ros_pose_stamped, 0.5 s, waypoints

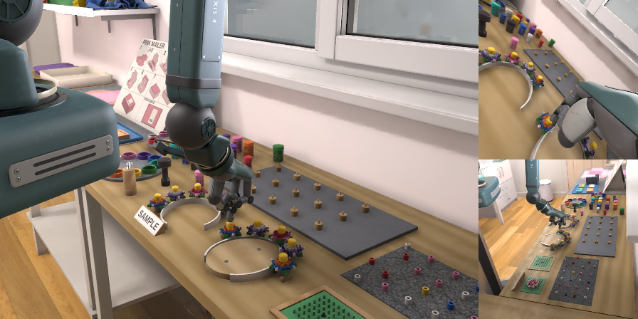R 460 0 801, 1 5 -100, 99 -12 1, 0, tips 22 44 81, 17 47 124, 6 44 75. Camera -199 -489 1207, 77 55 -34, 58 -82 -1
pose: {position: {x: 0.4604, y: 0.0003, z: 0.8014}, orientation: {x: -0.747, y: -0.664, z: -0.023, w: 0.016}}
gripper: {position: 0.0000}
thumb: {thumb_x: 0.0215, thumb_y: 0.0442, thumb_z: 0.0807}
index: {index_x: 0.0174, index_y: 0.0466, index_z: 0.1241}
middle: {middle_x: 0.0060, middle_y: 0.0436, middle_z: 0.0748}

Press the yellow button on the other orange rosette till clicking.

pose: {position: {x: 0.4597, y: 0.0001, z: 0.8101}, orientation: {x: -0.747, y: -0.664, z: -0.020, w: 0.016}}
thumb: {thumb_x: 0.0215, thumb_y: 0.0443, thumb_z: 0.0808}
index: {index_x: 0.0164, index_y: 0.0515, index_z: 0.1250}
middle: {middle_x: 0.0061, middle_y: 0.0436, middle_z: 0.0747}
